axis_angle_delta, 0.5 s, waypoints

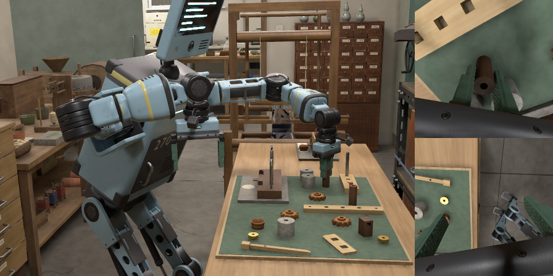R 431 -349 264, 0 1 -100, -79 -61 -1, 110. L 576 323 63, 0 0 -100, -31 -95 0, 25. Base. Camera 1138 -1523 671, -49 84 -24, 87 49 -3

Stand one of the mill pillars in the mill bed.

right position: 0.0 0.0 0.0
left position: -3.3 -0.5 6.6; rotation: 0.11 0.30 -0.95 0.7; gripper: 0.0
base: 0.0 0.0 0.0
